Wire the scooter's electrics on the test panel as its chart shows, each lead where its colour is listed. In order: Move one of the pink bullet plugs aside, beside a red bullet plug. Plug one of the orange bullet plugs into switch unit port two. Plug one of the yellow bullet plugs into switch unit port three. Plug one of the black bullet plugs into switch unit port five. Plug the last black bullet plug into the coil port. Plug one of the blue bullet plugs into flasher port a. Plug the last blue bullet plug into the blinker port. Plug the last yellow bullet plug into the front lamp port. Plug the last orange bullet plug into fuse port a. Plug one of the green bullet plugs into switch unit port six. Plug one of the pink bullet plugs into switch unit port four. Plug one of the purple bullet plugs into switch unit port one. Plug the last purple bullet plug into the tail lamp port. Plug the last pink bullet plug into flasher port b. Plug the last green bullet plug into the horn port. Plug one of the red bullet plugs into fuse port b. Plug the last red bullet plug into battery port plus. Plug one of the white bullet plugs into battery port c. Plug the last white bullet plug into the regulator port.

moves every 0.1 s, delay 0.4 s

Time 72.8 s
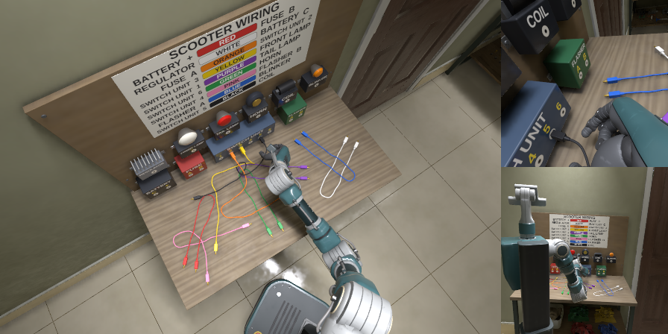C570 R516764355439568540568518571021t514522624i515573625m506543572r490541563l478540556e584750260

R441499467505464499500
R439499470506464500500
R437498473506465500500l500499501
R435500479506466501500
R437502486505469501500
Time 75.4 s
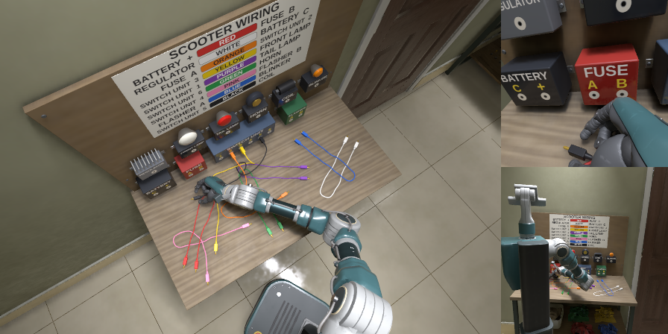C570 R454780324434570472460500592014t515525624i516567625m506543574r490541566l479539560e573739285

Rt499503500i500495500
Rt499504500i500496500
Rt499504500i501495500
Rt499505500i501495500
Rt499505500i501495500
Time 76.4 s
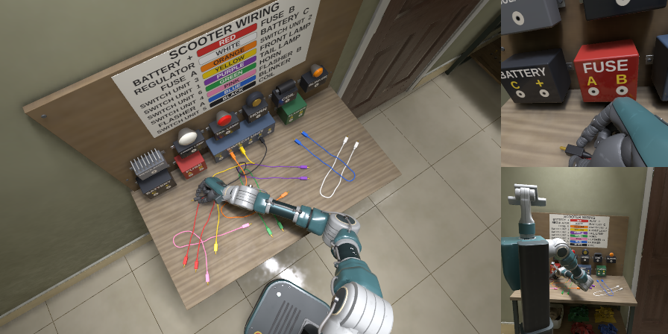C570 R454781323434570472460500592004t517530625i516555626m506543574r490541566l479539560e573740285

R501482498t503533487i506471485l501500497
R501486498m500500497r500500497l501500497e504494507
Rm500500497r500500497e502495506
Rm500500497r500500497l500500498
Rm500500497r500500497l500500498
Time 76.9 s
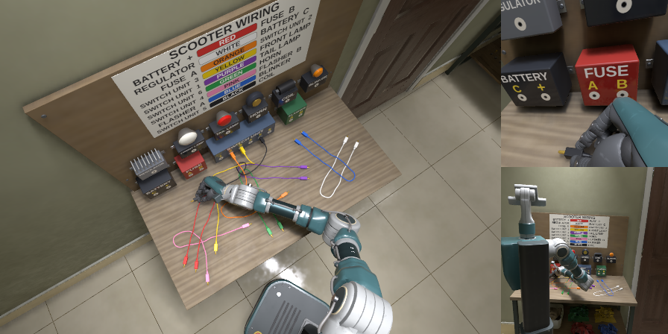C570 R454777324434570472460500592001t514532625i517553626m506543572r490541564l479539557e573739285

hold
Rm500500497r500501497l500501498
R501499498
Rm500500497r500501498l500501498
R501499498
Rm500501498r499501498l500501499
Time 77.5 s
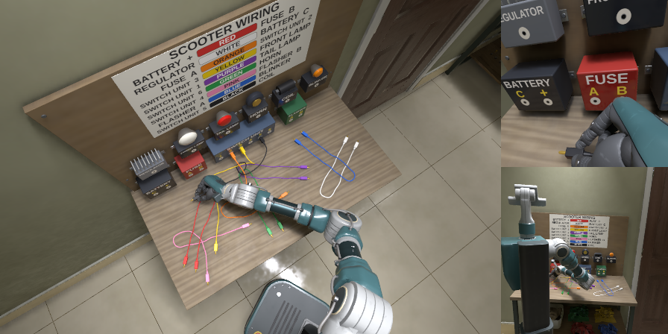C570 R454775324434570472460500592001t513532625i516553626m506543566r490541558l479540553e574738287

hold
hold
R496486493500502500500
R491472488499505499500
R489455483498512499500
R495447486497518499500
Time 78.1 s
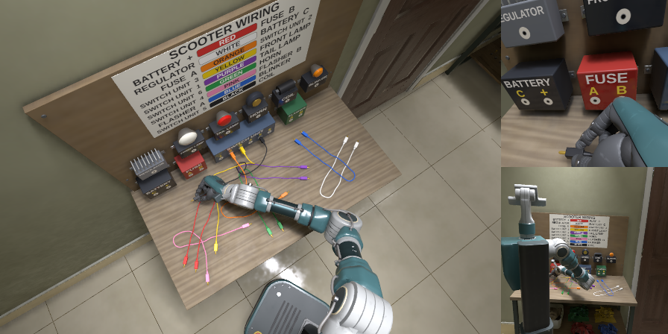C570 R454775323434570472461500592001t513532625i516553626m506544563r490542556l478541551e574738286

R516450500497522499500
R538461517497523499500
R552473528496523500500
R555480532496523500500e522498497
R556485533496523500500e521497497
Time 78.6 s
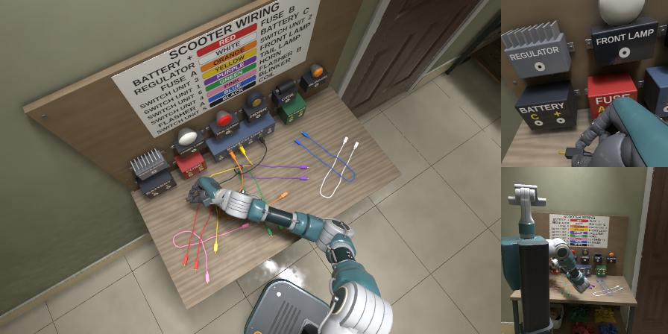C570 R455753320430570487486504599001t513533625i516553626m506544563r490542556l478541551e568744279

R555488533496523500500e519497497
R556491534496523501500e517498495
R556492534497523501500e514498496
R556492535497524501500e511499497
R556492535497524501500e508498499
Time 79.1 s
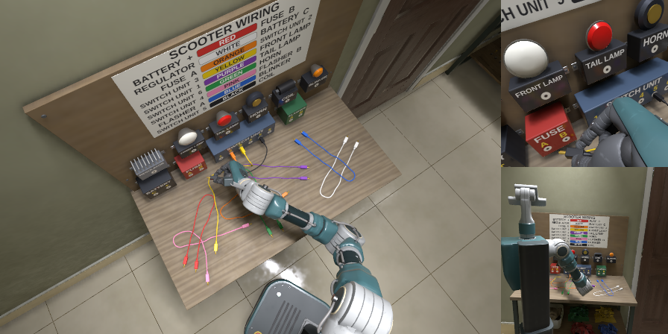C570 R479745336429569509522511597001t513532625i516553626m506544563r490542556l478541551e578744277

R555493535497523501500e506498501
R555494535497523502500e504497502
R554493536497523502500e501497505
R554493536497523502500e499495508
R553493537498523503500e497494512
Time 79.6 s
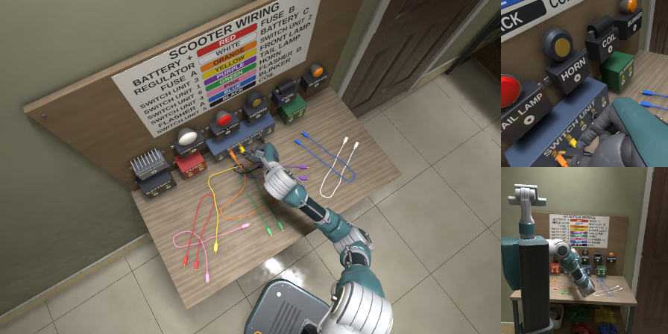C570 R507741355435569532558517580001t513532625i516553626m506544563r490542556l478541551e583743275

R552494538498523503500e496492514
R548495541499519502500e496489518
R540496543499514501500e496485521
R520500537500508501500e493487520
R501502526e490490517
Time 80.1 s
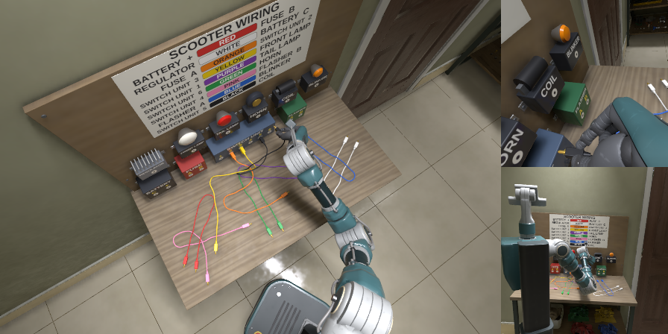C570 R538738378450568554585525547001t513532625i516553626m506544563r490542556l478541551e583741280

R493502512e493495510
hold
hold
hold
R500499499
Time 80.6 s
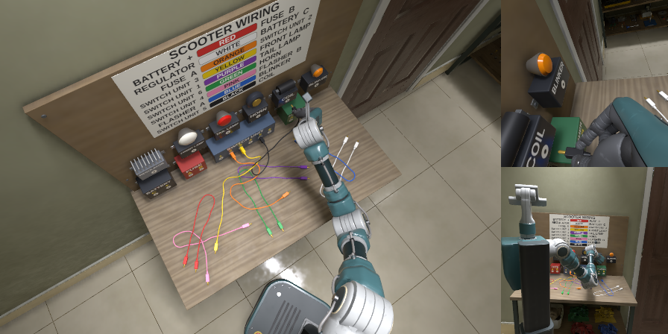C570 R544738392455568558589526538001t513532625i516553626m506544563r490542556l478541551e579736288

hold
hold
hold
hold
hold
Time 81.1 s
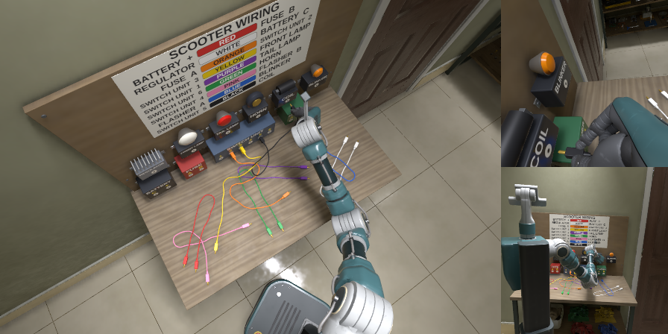C570 R544738392455568558589525538001t513532625i516553626m506544563r490542556l478541551e579735288

hold
hold
hold
R498500504498500499500
R496500508496500498500
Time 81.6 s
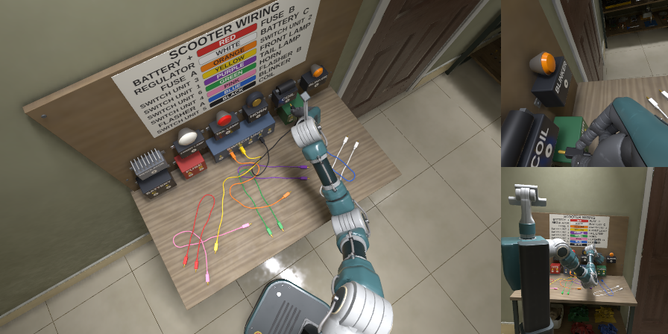C570 R544738392455568558589525538001t513532625i516553626m506544563r490542556l478541551e579735288

R496500509496500498500
R498500505497500498500
hold
R500498499
hold
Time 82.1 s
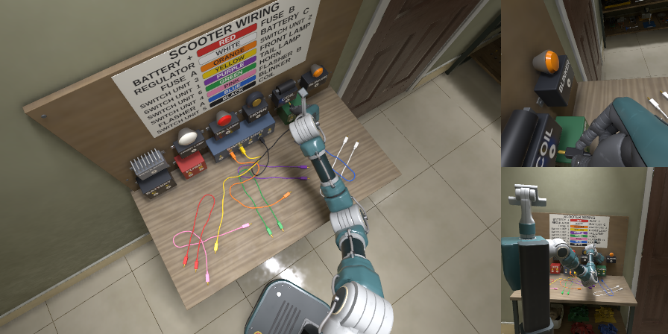C570 R542739395457571555589525537001t513532625i516553626m506544563r490542556l478541551e577733291

hold
hold
hold
hold
R500499499500499500500
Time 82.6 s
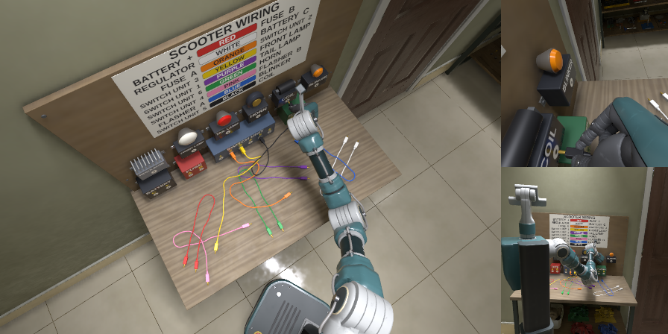C570 R542739396458572555590525537001t513532625i516553626m506544563r490542556l478541551e576732293

R500498500501498501500
R499498502
R498499503
R498499503
hold
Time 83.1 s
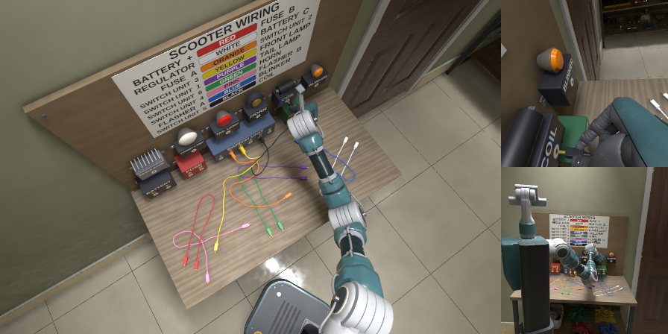C570 R542739396457572555589525538001t513532625i516553626m506544563r490542556l478541551e577732292

hold
hold
hold
hold
R497498501500501500500
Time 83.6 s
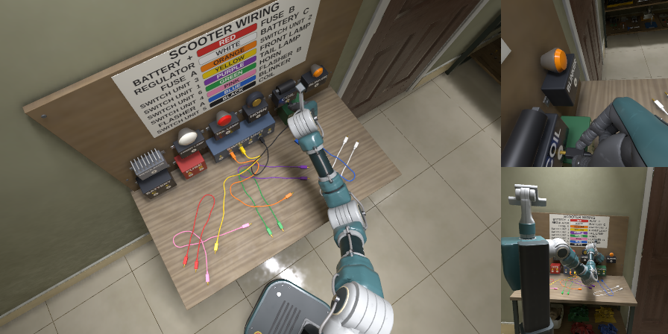C570 R541739397456571555589525539001t513532625i516553626m506544563r490542556l478541551e576732293

R494498503499503499500
R492499504499505499500
R493500504499505499500
R494500503500503500500
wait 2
R496501502500501500500
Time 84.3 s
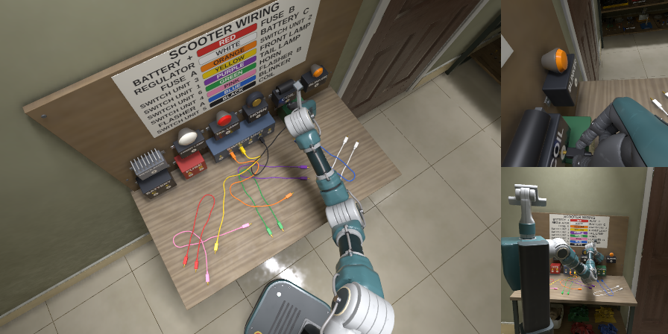C570 R540738398460573556591524533001t512533625i516553626m506544563r490542556l478541551e573730295

R495501503500502500500t509530488i506471486m500501499r500501500
R493502504499503500500
R492501504499503500500
R493501504500502500500
R494501503
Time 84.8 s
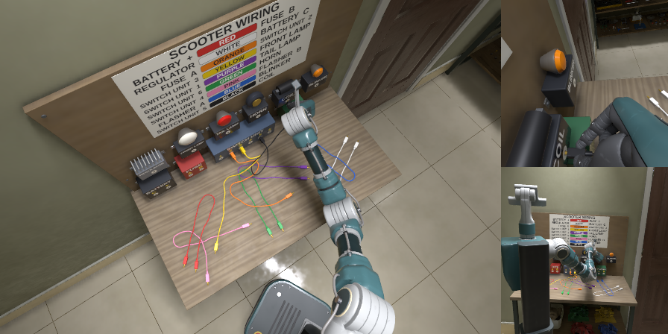C570 R540738398462573557592524531000t511534624i516553626m506544563r490542556l478541551e571730296

Rt509527489i506469485
hold
R496501502t507521493i504476490
R498500500500500500500t502507498i501492497
R500499499t500499500i499500500
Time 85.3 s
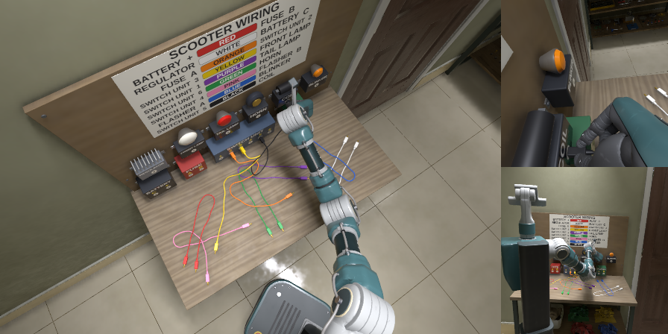C570 R539738399464574557593524527000t511535624i516555627m506545562r490543556l478541551e569729297

R500499499t500499500i499501500
Rt500498500i500501500
Rt501498500i500501500
R501499496t501495500i499509500m500499502r500499501l500499501
R507497485t503489500i499511497m500498506r500498504l500499504
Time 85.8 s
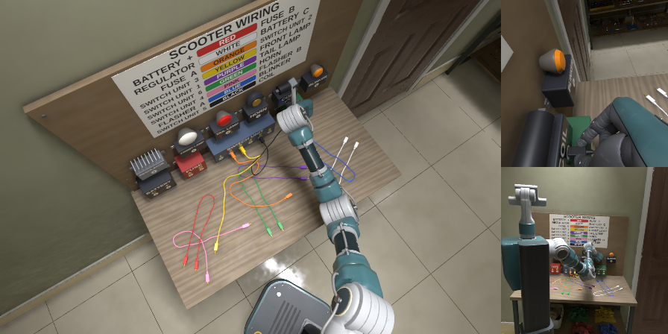C570 R539738399464574557593524527003t510534624i516558627m506545562r490543556l478541551e569729297

R515495472t503486500i499521497m500498507l500499503e520510486
R526493457t503491500i500514497m500499507r500498504l501499506e529516476
R532492447500499500500t502498500i500506500m500500505r500499505e534519467
R535494441502493497500m500501504l501499504e541521457
R535498442504485495500r500501503l500500502e547519446
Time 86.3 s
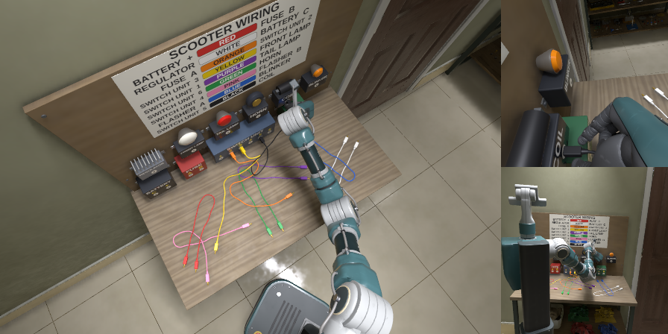C570 R541738394464574557593524527017t513523624i515567625m506543568r490541560l478540554e573732294

R533512447506479494500m500500502r500500502e549517433
R529527454507476493500i500499500e547512423
R524544463508475493500r500500501e541506421
R518553474509475495500e535498429
R508554491509476496500e527491454
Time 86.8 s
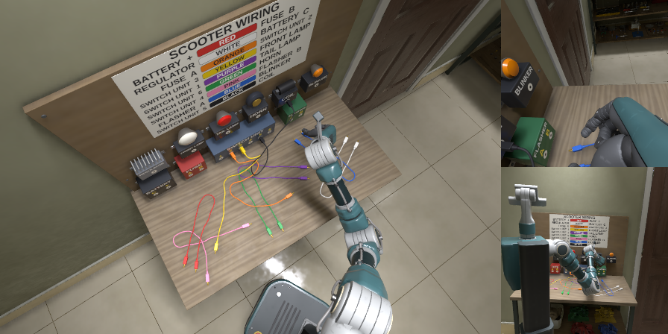C570 R559739365456573553586517548022t515521624i515573625m506543574r490540565l478539560e594741270

R497548509509478497500e519488486
R483535531506486498500
R473523545503494500500
R471512545
R478508534
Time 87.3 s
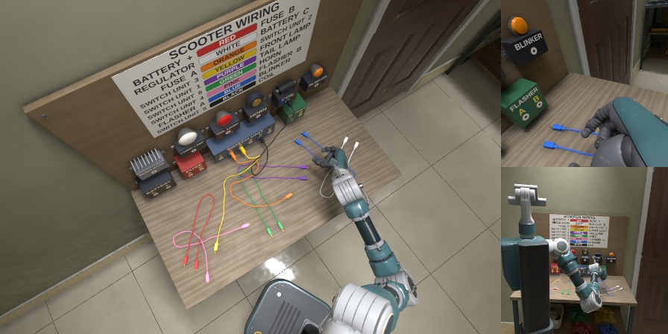C570 R564763359442570542560501580022t515521624i515573625m506543574r490540566l478539560e611740242

R488503518
hold
hold
hold
hold
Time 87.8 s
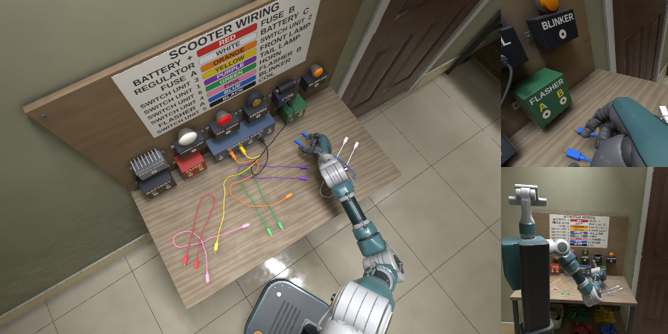C570 R554769376441569541557500582022t515521624i515573625m506543574r490540566l478539560e602742258

hold
R499500500
hold
R499500500
hold
hold
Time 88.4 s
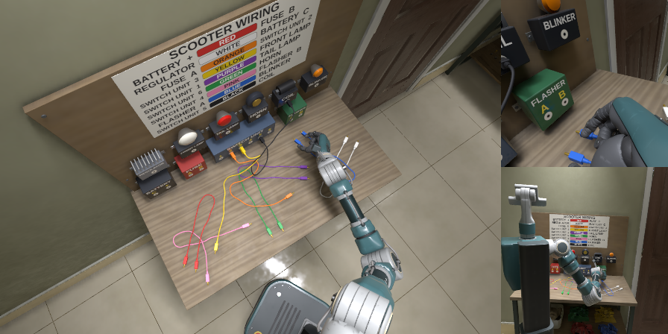C570 R554769376441569542558500582022t515521624i515573625m506543574r490540566l478539560e601743259

hold
R497513504499499499500t500505500i500495500
R495525509499498498500e494499512
R496527509t500505500i500495500e494499511
R498520505t500504500i500495500
R499513501500500500500t500504500i500495500
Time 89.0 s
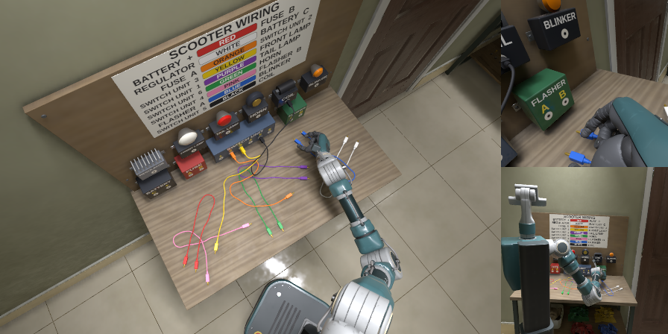C570 R553772377441570540557500582018t515523624i515570626m506543574r490540566l478539560e601743259

R499509499t500504500i500494500
Rt500504500i500494500
R500501499t500504500i501494500
Rt499505500i500494500
Rt499505500i501494500
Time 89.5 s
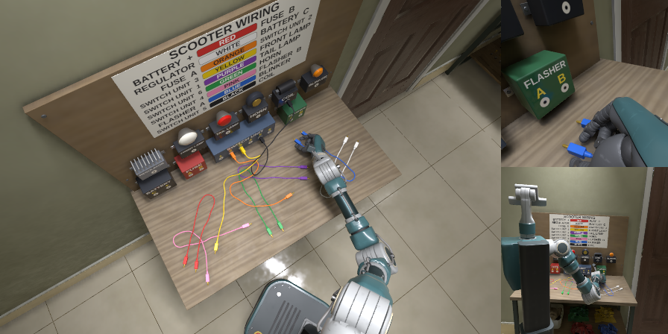C570 R552781379441571540556500583009t515529624i515563626m506543574r490540566l478539560e598743262

Rt499505500i501493500
Rt500510497i502489496m500500499r500500499l501500499
Rt501519492i503480491m500500497r500500497l501500497
Rt502528488i505474486
Rm500500497r500500497
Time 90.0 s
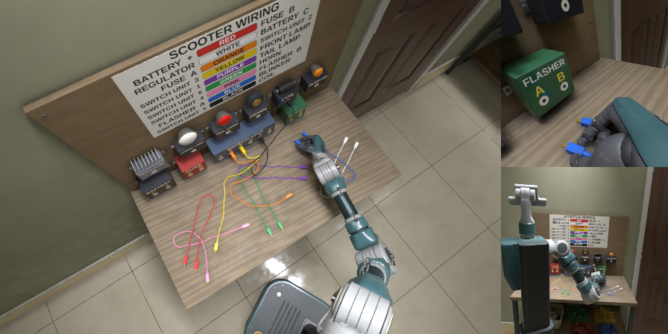C570 R552781379441571540556500583002t516533625i516557627m506543574r490540566l478539560e598743262

Rt502528488i505474487m500500497r500500497l501500498
R500497499t502527489m500500497l501500498
R500492499m500500497r500500497l500500498
R499485499t502524490i504477489m500500497r500500497l500500498
R499482499t501517494i502485494m500500497l500500498
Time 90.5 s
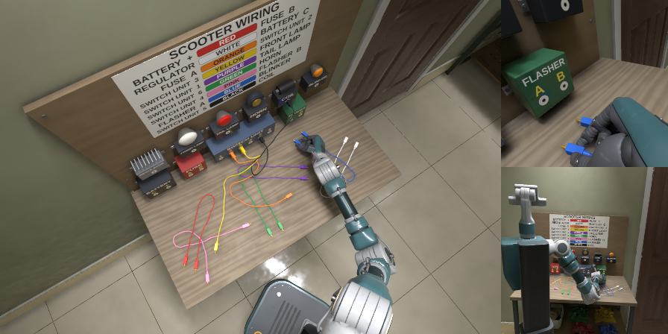C570 R552781379441571540556500583000t516534624i516555625m506543570r490540562l479539556e598743262

R500487499t501513496i502488496m500500497r500501497l500501498
R500494499m500500497l500501498
Rm500501498
Rm500501498r500501499l500501499
hold
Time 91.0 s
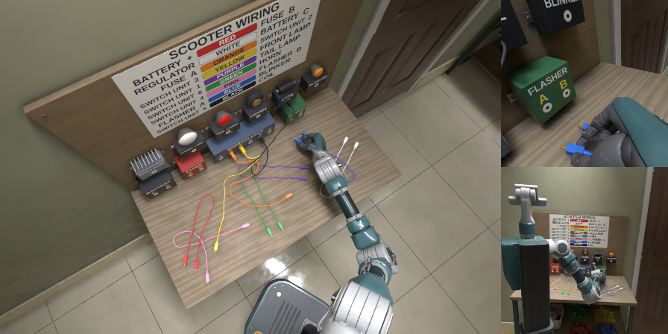C570 R552775379441571540556500583000t515534624i516556626m506544566r490540558l479540553e599742262

R500494499499501500500
R500482498497506502500t502513496i501486494r499502499
R500470499495513504500
R502463499492521506500e479507511
R502472504490525508500t503515495i503484494
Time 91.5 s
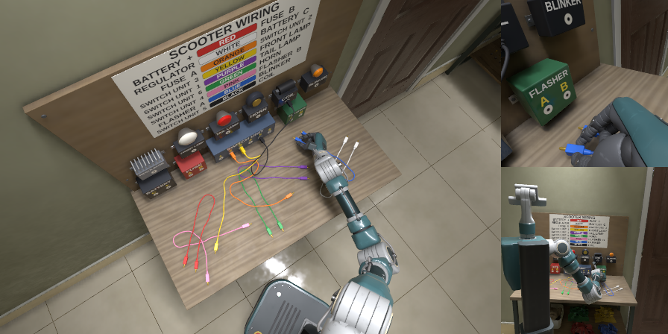C570 R552774379442571540557501582001t515535624i517556626m506545563r490541556l478541551e599742262

R499501514490528510500t503518494i503482493
R494525521491525510500t504521492i504479491
R489525522494516506500t504523491i505477489
R490511517498508503500t504526490i505474488
R495502509t504527489i506473487
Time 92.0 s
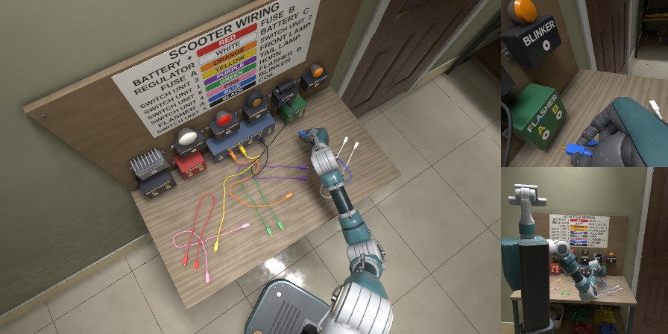C570 R553763382449570550580518557001t516534624i516556626m507545563r490543556l478541551e587746268

Rt504525490i505475488
Rt502517494i503482493l500501499
R500499498t502512496i502487495
hold
hold
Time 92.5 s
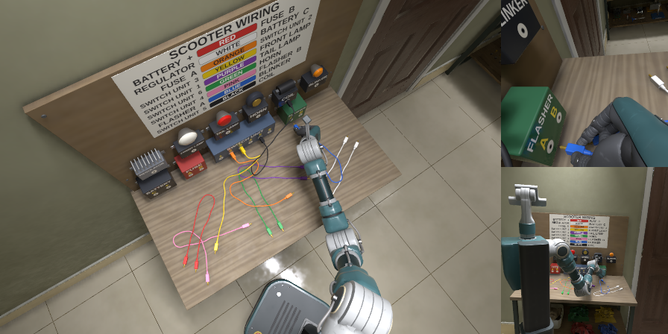C570 R550770390453570554587526543000t516535624i516556626m507545563r490543556l478541551e576746274

hold
R501499498
hold
hold
hold
R498499502500498500500
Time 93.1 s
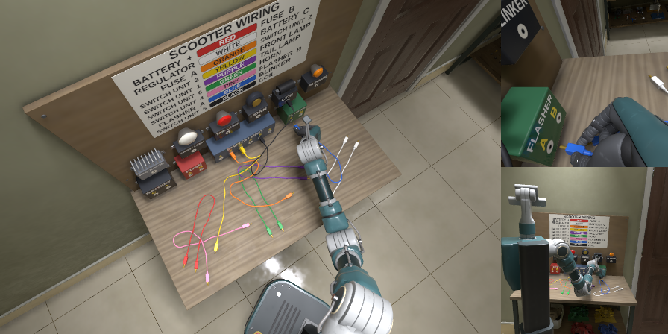C570 R550770390453570554587525543001t516535624i516556626m507545563r490543556l478542550e576746274

R496499506501496501500
R496499507501496501500
R497500504501497501500
hold
hold
hold
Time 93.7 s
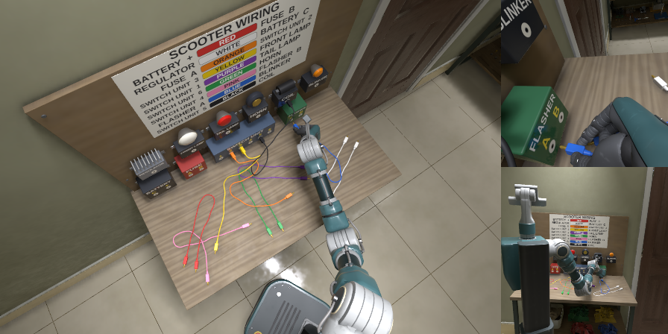C570 R549770391451569553585526546001t516535624i516556626m507545563r490543556l478542550e576745275

hold
hold
R501499499
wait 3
R500500500501499500500
R500500501502499501500
R499500503502499501500
R497499504e501496506
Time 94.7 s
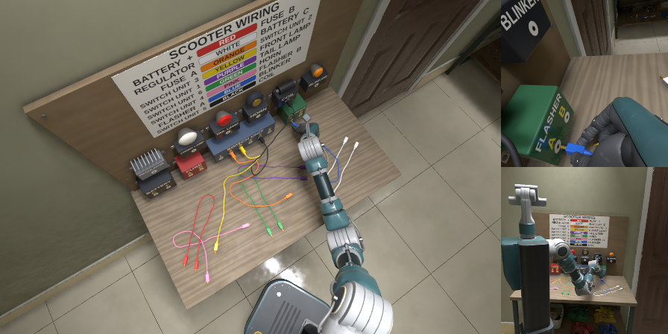C570 R548770392449569552584526548001t516535624i516556626m507545563r490543556l478542550e576745276

hold
Rt503514496i503485494
Rt503516495i503482493
Rt504519493i504480491
Rt504522491i504478490
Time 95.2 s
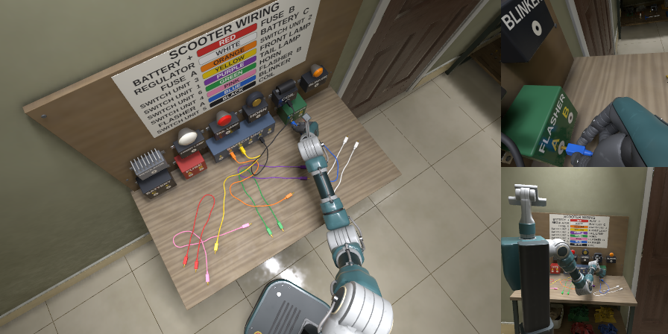C570 R548770394448567553583526549001t516535624i516556626m507545563r490543556l478542550e577744277

R499500500t504525490i505475488
R496500502499502500500t504527489i505473487
R494499503499503499500
R492499504499505499500
R493499504499505499500t505526489
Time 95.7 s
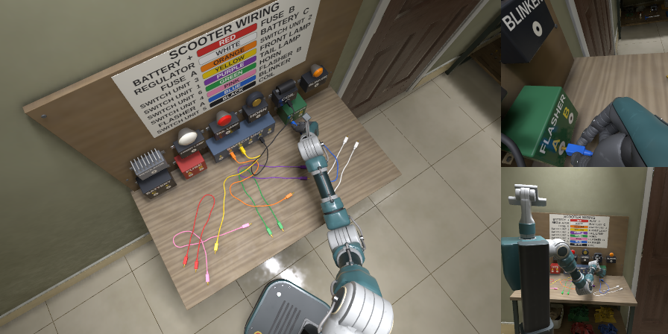C570 R548771394448567553583526549000t516535624i516556626m507545563r490543556l478542550e577744277

R494499503
R495499502500501500500
hold
hold
R494500502t508525490
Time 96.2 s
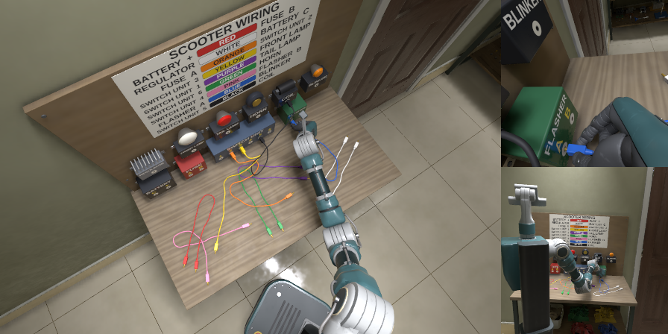C570 R547770395453569555587526543000t514536624i517556626m507545563r490543556l478542550e572744279

R493499502500501500500
R491499503500503500500
R491499504500504500500
hold
hold
